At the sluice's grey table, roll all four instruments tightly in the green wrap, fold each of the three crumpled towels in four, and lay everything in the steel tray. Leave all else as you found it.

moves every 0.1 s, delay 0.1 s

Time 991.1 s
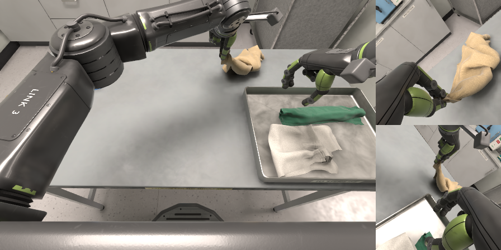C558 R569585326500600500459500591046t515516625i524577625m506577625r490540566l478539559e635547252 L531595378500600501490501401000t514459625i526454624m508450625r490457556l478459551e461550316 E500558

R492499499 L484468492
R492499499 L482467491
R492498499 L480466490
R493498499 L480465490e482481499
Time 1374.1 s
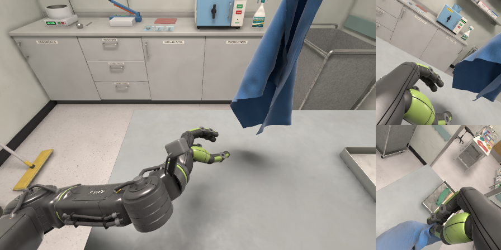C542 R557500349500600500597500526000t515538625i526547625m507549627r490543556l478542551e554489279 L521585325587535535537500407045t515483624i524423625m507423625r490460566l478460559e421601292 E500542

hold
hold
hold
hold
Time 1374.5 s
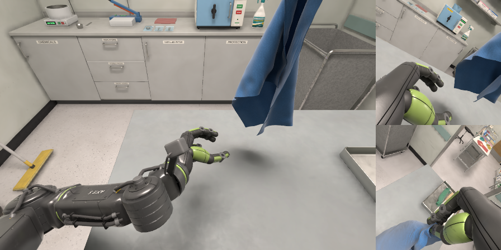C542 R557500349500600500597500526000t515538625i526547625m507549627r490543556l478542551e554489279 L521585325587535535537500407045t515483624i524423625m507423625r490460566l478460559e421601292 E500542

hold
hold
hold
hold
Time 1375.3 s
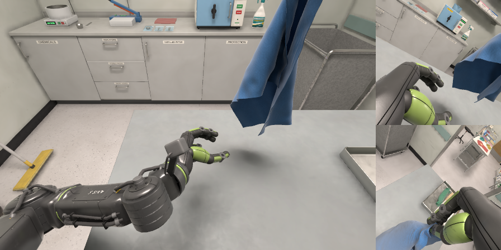C542 R557500349500600500597500526000t515538625i526547625m507549627r490543556l478542551e554489279 L521585325587535535537500407045t515483624i524423625m507423625r490460566l478460559e421601292 E500542

hold
hold
hold
hold
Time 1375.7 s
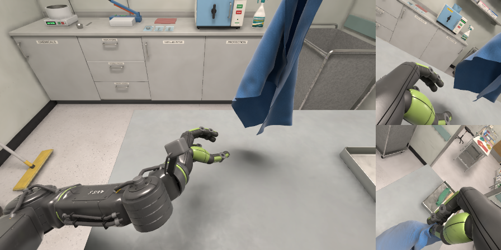C542 R557500349500600500597500526000t515538625i526547625m507549627r490543556l478542551e554489279 L521585325587535535537500407045t515483624i524423625m507423625r490460566l478460559e421601292 E500542

hold
hold
hold
hold
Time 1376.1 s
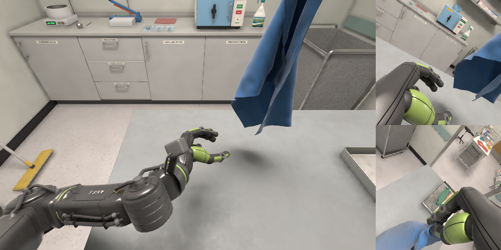C542 R557500349500600500597500526000t515538625i526547625m507549627r490543556l478542551e554489279 L521585325587535535537500407045t515483624i524423625m507423625r490460566l478460559e421601292 E500542

hold
hold
hold
hold
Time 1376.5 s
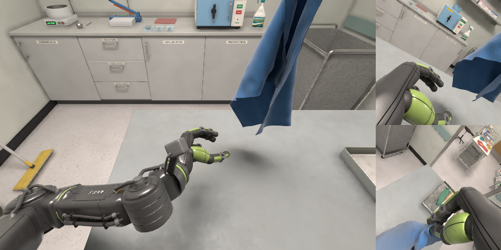C542 R557500349500600500597500526000t515538625i526547625m507549627r490543556l478542551e554489279 L521585325587535535537500407045t515483624i524423625m507423625r490460566l478460559e421601292 E500542

hold
hold
hold
hold
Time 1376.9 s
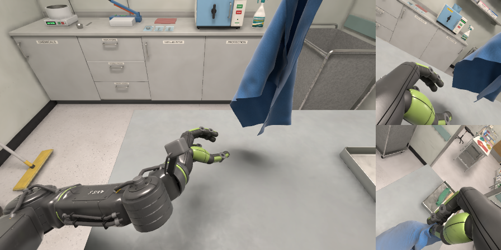C542 R557500349500600500597500526000t515538625i526547625m507549627r490543556l478542551e554489279 L521585325587535535537500407045t515483624i524423625m507423625r490460566l478460559e421601292 E500542

hold
hold
hold
hold
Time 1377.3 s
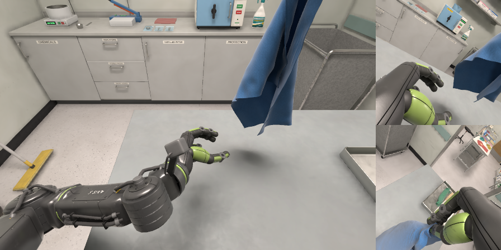C542 R557500349500600500597500526000t515538625i526547625m507549627r490543556l478542551e554489279 L521585325587535535537500407045t515483624i524423625m507423625r490460566l478460559e421601292 E500542

hold
hold
hold
L503499500501498499500
L507498501501497499500
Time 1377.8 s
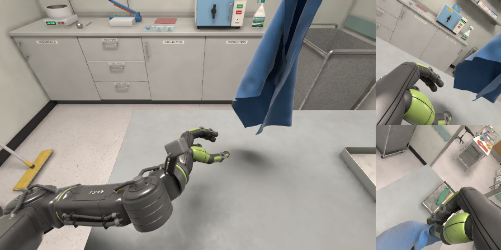C542 R557500349500600500597500526000t515538625i526547625m507549627r490543556l478542551e554489279 L521585325587534535537500407045t515483624i524423625m507423625r490460566l478460559e421602292 E500542

L512498502501495498500e521504505
L517498503502492497500e530506506
L522498504502490497500e538508504
L525497505502489497500e543507503
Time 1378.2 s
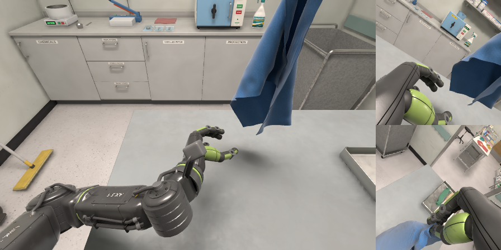C542 R557500349500600500597500526000t515538625i526547625m507549627r490543556l478542551e554489279 L527584327584530544546501411045t515483624i524423625m507423625r490460566l478460559e430604294 E500542

L526497505502489496500e544505501
L525497505502489496500e542504500
L522497504502490496500e537500499
L519498504502491497500e530494503
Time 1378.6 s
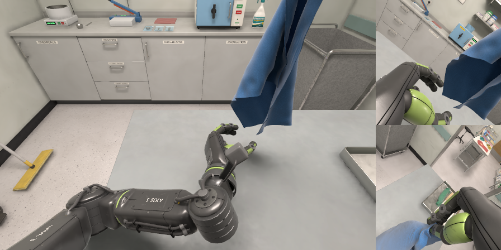C542 R557500349500600500597500526000t515538625i526547625m507549627r490543556l478542551e553489279 L537583330578524558560500420045t515483624i524423625m507423625r490460566l478460559e448606295 E500542

L513498502502493498500e520491505
L508498501501496499500e512492505
Le505495503
hold
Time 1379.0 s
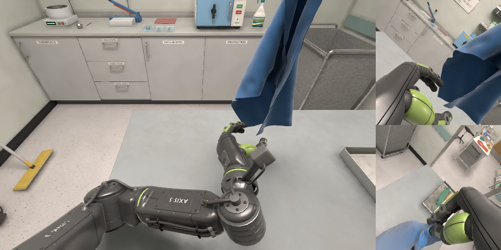C542 R557500349500600500597500526000t515538625i526547625m507549627r490543556l478542551e553489279 L543583332573521565567500425045t515483624i524423625m507423625r490460566l478460559e458603296 E500542

hold
L499499499
hold
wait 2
L502500502e501496503
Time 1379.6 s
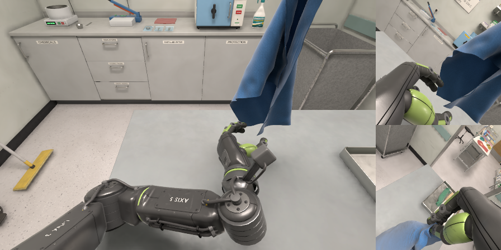C542 R557500349500600500597500526000t515538625i526547625m507549627r490543556l478542551e553489279 L543583332573521565567500425045t515483624i524423625m507423625r490460566l478460559e458603296 E500542

L506501505e503492505
L508501506e504491506
L507501506e504491506
L507501506e504494504
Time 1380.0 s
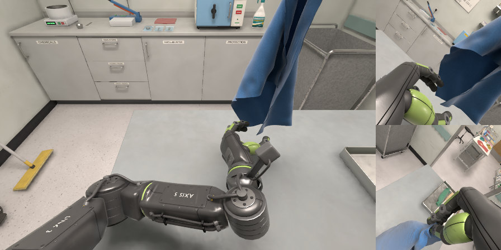C542 R557500349500600500597500526000t515538625i526547625m507549627r490543556l478542551e553489279 L546584334573521565567500425045t515483624i524423625m507423625r490460566l478460559e459600298 E500542

L507500505e505497501
L506500504e504499500
L504500503e503499500
L501500502
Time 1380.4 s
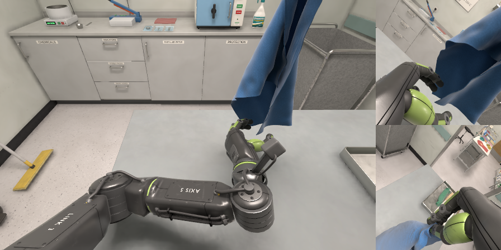C542 R557500349500600500597500526000t515538625i526547625m507549627r490543556l478542551e553489279 L549584337573521565567500425045t515483624i524423625m507423625r490460566l478460559e461598299 E500542

hold
hold
L499499499
Lt500495500i500505500m500505500
L500499499
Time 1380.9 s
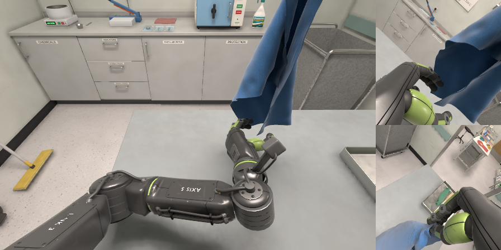C542 R557500349500600500597500526000t515538625i526547625m507549627r490543556l478542551e553489279 L549584338573521565567500425045t515483624i524423625m507423625r490460566l478460559e461598299 E500542

Lt500495500i500505500m500505500
Lt500496500i500505500m500505500
Lt500497500i500505500m500505500
Lt500496500i500505500m500505500
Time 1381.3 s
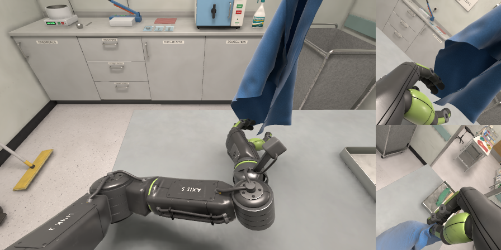C542 R557500349500600500597500526000t515538625i526547625m507549627r490543556l478542551e553489279 L549584338573521565567500425032t515477624i524430625m507430625r490460566l478460559e462598299 E500542

Lt500496500i500505500m500505500
Lt500496500i500505500m500505500
Lt500496500i500505500m500505500
Lt500496500i500505500m500505500
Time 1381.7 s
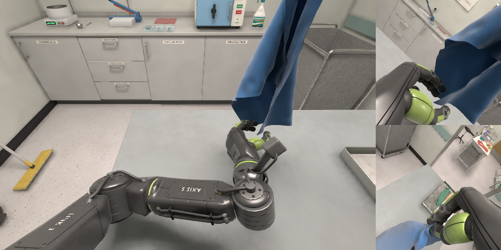C542 R557500349500600500597500526000t515538625i526547625m507549627r490543556l478542551e553489279 L549584338573521565567500425022t515473624i524436625m506436625r490460566l478460559e462598299 E500542

Lt500496500i500505500m500505500
Lt499496500i499505500m500505500
Lt499496500i499505500m500505500
Lt500495500i500505500m500506500
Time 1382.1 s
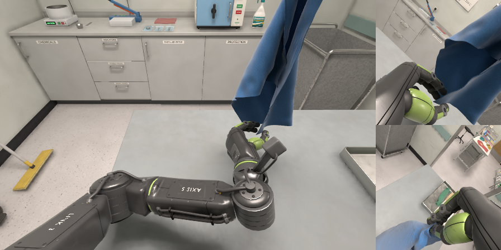C542 R557500349500600500597500526000t515538625i526547625m507549627r490543556l478542551e553489279 L549584338573521565567500425011t515468624i524442626m506443626r490460566l478460559e462598299 E500542

Lt500495500i500505500m500506500
Lt500495500i500505500
Lt500495500
Lt500495500i500506499m500505500
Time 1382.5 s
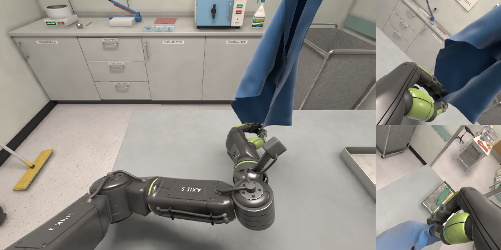C542 R557500349500600500597500526000t515538625i526547625m507549627r490543556l478542551e553489279 L549584338573521565567500425000t515463625i524448626m507449626r490460566l478460559e462598299 E500542

Lt500494500
Lt500493500
Lt500491498i499504499m499505498
Lt502480493i497509497m498511494r500499498l501500498
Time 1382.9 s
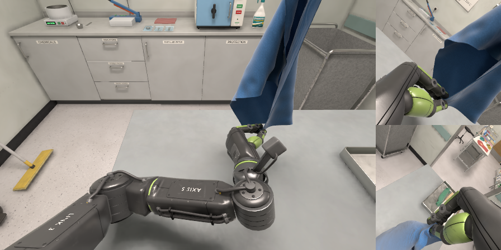C542 R557500349500600500597500526000t515538625i526547625m507549627r490543556l478542551e553489279 L549584338573521565567500425000t515462626i525451625m507450627r490460566l478460559e462598299 E500542

Lt503470486i495514494m497516490r500500497
Lt504467484i494515493m498517489l501499497
Lm498516490r500500497
Lr500500497l500500498
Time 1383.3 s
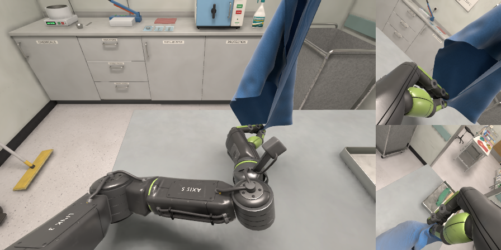C542 R557500349500600500597500526000t515538625i526547625m507549627r490543556l478542551e553489279 L549584338573521565567500425000t515460625i525453625m507451626r490460563l479460557e462598299 E500542

Lr500500497l500500498
Lr500500497l500500498
Ll500499498
L497497499r500499497l500499498
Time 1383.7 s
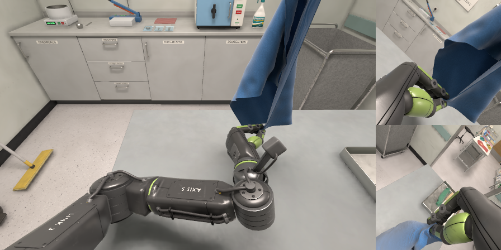C542 R557500349500600500597500526000t515538625i526547625m507549627r490543556l478542551e553489279 L549584338573521565567500425000t515460625i525453625m507451626r490460560l479460554e462598299 E500542

R500499498 L495495499499501502500l500499498e495492506
R502501498 L492489499498502504500l500499498e491483512
R503503498500499500500 L487483499496504507500r500499499e487475516
R505504497 L483478498494506509500e483473517
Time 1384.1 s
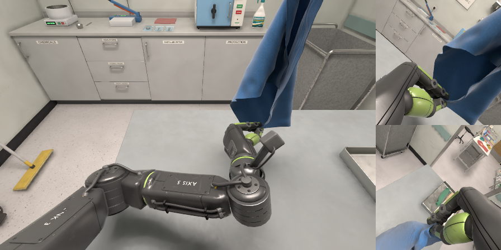C542 R558501349500600500597500526000t515538625i526547625m507549627r490543556l478542551e554489278 L547582338573526563565501424000t515460625i525453625m507451626r490459557l478458552e460595302 E500542

R506505497500498501500e516498496 L480474498493507511500r499499499e482474515
R507506496e519498496 L479471498493507512500r499499499e482471514
R508506496500498500500e518497495 L479470498493507512500e483469512
R508506497e516498496 L479471498492507513500r500499499e484470510
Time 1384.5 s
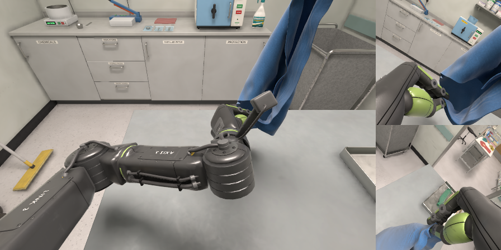C542 R561503348500600500596500529000t515538625i526547625m507549627r490543556l478542551e561487276 L538571337573544552557503418000t515459625i525453625m507451626r490458556l478458551e452583308 E500542

R507506497500498500500e516500497 L478471499492507513500e482464510
R507507497500498500500e516501497 L478471499492508513500e478455509
R507507496500498500500e516501497 L479471498492508513500e475450506
R507507496500498500500e516501497 L479471498493508512500e475447501
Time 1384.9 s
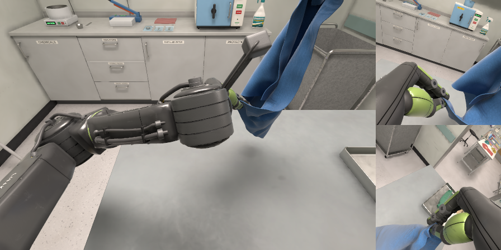C542 R565507347500600500595500532000t515538625i526547625m507549627r490543556l478542551e568487274 L529560336568563537546503411000t515459625i525453625m507451626r490457556l478458551e444567313 E500542

R506508496500497500500e516502497 L479471498493507513500e475448497
R504510496500497500500e516502497 L479470498493507513500e477449493
R503512495500496500500e516502495 L479469498494507514500e480453489
R501514495500495500500e517503495 L478470498495507514500e483458487
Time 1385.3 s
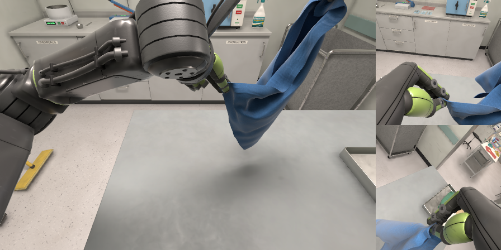C542 R567512346500600500593500536000t515538625i526547625m507549627r490543556l478542551e576487272 L519548335557579523536501407000t515459625i525453625m506452626r490457556l478458551e434544312 E500542

R499516495500494500500e520506498 L478470498496507514500e486462486
R498517495500494500500e520507499 L478469498497507514500i494513494e489463485
R498518495500494500500 L479469499497507515500e491462482
R498518495500494500500 L479469499496507515500e493462479
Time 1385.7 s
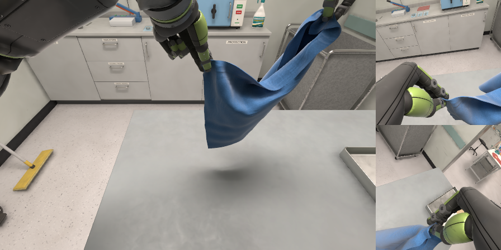C542 R567519345500600500590500544000t515538625i526547625m507549627r490543556l478542551e584489270 L509535335541590513526503403000t514458625i523452625m506452626r490457556l478458551e427526305 E500542

R498517494500494500500 L479469498497507514500i496515493e496467480
R498517494500494500500 L479469498497507514500e499470480
R497517495501493501500e519511501 L480470499497507515500e502468478
R495517495502493502500e522513502 L483471499497506514500e505469477
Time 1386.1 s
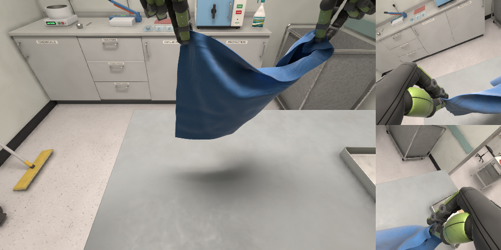C542 R567527343500600500585500552000t515538625i526547625m507549627r490543556l478542551e590491268 L500522334521598505515501401000t514458625i524452625m506452626r490457556l478458551e425511297 E500542

R493518495504493503500 L487472499498505513500i495514493e510472479
R489519494505492505500 L490473499499505512500e514477483
R485519493507491507500e524517499 L494475498500504512500e518480485
R482518494508490508500e525521501 L496476498500503511500e521480484
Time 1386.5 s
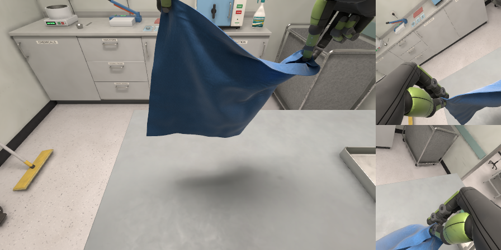C542 R563536341494600506578501562000t515538625i526547625m507549627r490543556l478542551e599496267 L494510334502600501507500400000t515458625i525452625m506452626r490457556l478458551e429499288 E500542

R482519494509490509500 L498477499500502510500e523481484
R481519494509490509500 L499477500500502510500e525485486
R481519494509490509500 L498477499500503510500e525489491
R482518495508491509500 L498478499500503510500e525492493
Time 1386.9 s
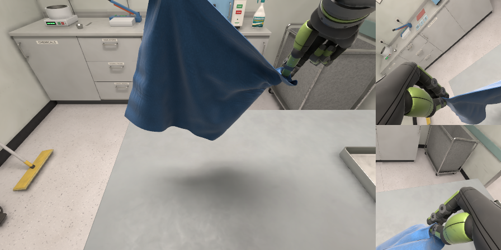C542 R554545339479596517567502574000t515538625i526547625m507549627r490543556l478542551e608503267 L492500334486599500503500400000t515458625i525452625m506452625r490457556l478458551e439491281 E500542

R484515496507492508500 L498481499500502509500
R487512496506493506500 L498485499500501507500
R491508496504496504500 L497490499500501504500
R494504498502498502500 L498494498501501502500
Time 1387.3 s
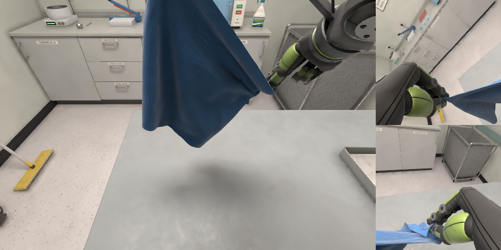C542 R547551338466591523559501581000t515539625i526547625m507549627r490543556l478542551e614509266 L492493334475597500500500400000t515458625i525452625m506452625r490457556l478458551e448488278 E500542

R497501499 L497496498i494514494
hold
hold
hold
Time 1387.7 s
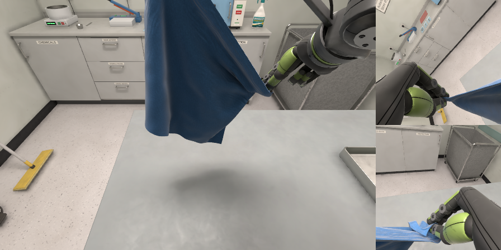C542 R547552338465591524558501582000t515539625i526547625m507549627r490543556l478542551e615510266 L491492334474597501500501400000t515458625i525452625m506452625r490457556l478458551e450488278 E500542

hold
Rt503526488i494491496m497488492r500500501l500500501
Rt501507496i498504500m499504497r500498503l500500503
Rt500485499i499521501m499523500r500498505l501498506
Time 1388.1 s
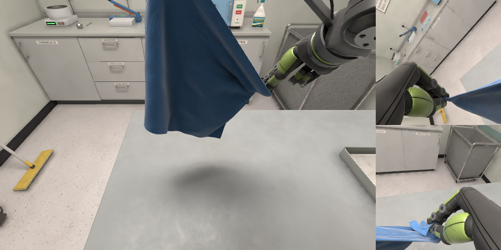C542 R547552338465591524558501582000t516539625i526549625m509550627r490543556l478542551e615511266 L491492334474596501500501400000t515458625i525452625m506452625r490457556l478458551e450488278 E500542

Rt499476500i500526500m499526499r500498508l501498507
Rt499473501i498525499m498524499
Rt500486500i498514499m499511499r500500504l500499503
Rr500500502
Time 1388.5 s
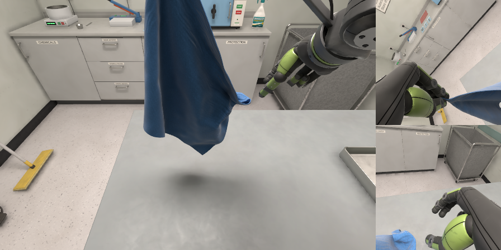C542 R547552338465591524558501582045t515517624i525576625m507577625r490540564l479540558e615511266 L491492334474597501500501400000t515458625i525453625m506452625r490457556l478458551e450488278 E500542

Ri500501500
L499500499499500500500
hold
hold
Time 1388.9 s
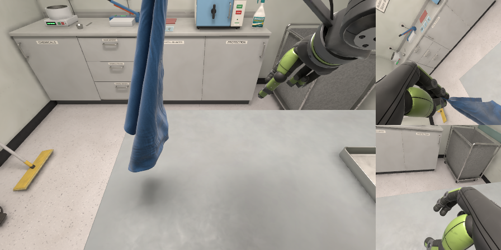C542 R547552338465591524558501582049t515515624i524579625m506579625r490540566l478539559e615511266 L491492334474597500500500400000t515458625i525453625m506452625r490457556l478458551e450488278 E500542

hold
hold
hold
R499500499501499501500
